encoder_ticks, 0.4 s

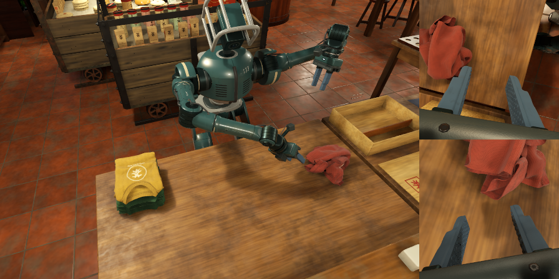R joints 98 11 -104 74 -57 43 -75, 538 115 883, 9 67 -74, 80 39 45, 52. L joints 137 70 -96 109 -56 102 -43, 359 286 1095, 17 -26 -95, -98 -1 -18, 43. Torso joints 266. Base. Camera 1132 -439 1691, -70 22 -68, 31 95 -2
3166,2178,869,2885,1399,2538,1195,52,3612,2843,960,3287,1408,3213,1556,43,266,0,0,2048

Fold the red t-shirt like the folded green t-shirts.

3206,2120,817,2823,1467,2577,1351,57,3614,2840,961,3283,1410,3215,1556,43,263,0,0,2048
